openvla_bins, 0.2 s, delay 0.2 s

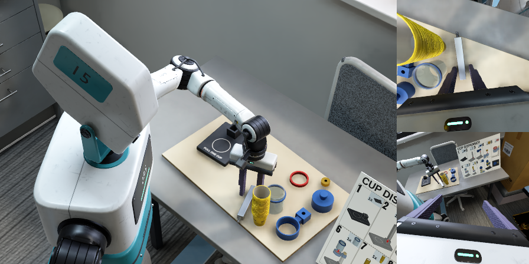R -55 359 1353, 58 3 81, 46 81 -36, 128. L 156 184 1972, -1 74 67, -93 -26 27, 38. Base. Camera 1590, -2 -69 -73

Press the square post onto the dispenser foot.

128 128 128 128 128 128 255 128 127 128 128 128 128 0 128 128 128
